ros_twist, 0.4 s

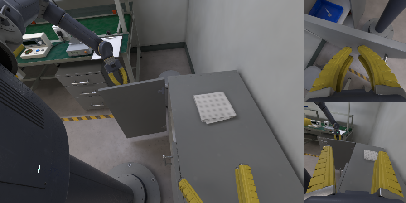R 397 -177 1029, 22 97 -9, 98 -22 3, 110. L 303 471 759, 11 -63 -77, -99 -17 0, 14. Camera 280 -199 1406, 17 58 -80, 91 -40 -10

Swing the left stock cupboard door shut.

right_twist: {linear: {x: 0.000, y: 0.000, z: 0.000}, angular: {x: 0.00, y: 0.00, z: 0.00}}
right_gripper: {position: 0.110}
left_twist: {linear: {x: -0.025, y: -0.064, z: 0.000}, angular: {x: -0.01, y: 0.00, z: -0.12}}
left_gripper: {position: 0.013}
